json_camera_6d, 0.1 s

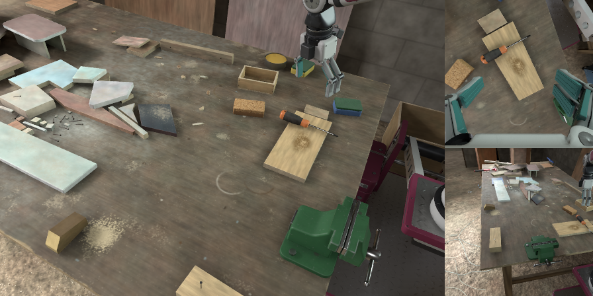R 262 -182 947, 13 71 69, 56 52 -64, 114. Camera 747, 4 -72 -69
{"arm": {"position": [0.262, -0.182, 0.947], "rotation": [0.817, -0.473, 0.330, 0.562, 0.523, -0.641], "gripper": 0.114}}

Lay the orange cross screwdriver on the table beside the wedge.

{"arm": {"position": [0.257, -0.180, 0.969], "rotation": [0.886, -0.415, 0.206, 0.430, 0.570, -0.700], "gripper": 0.110}}
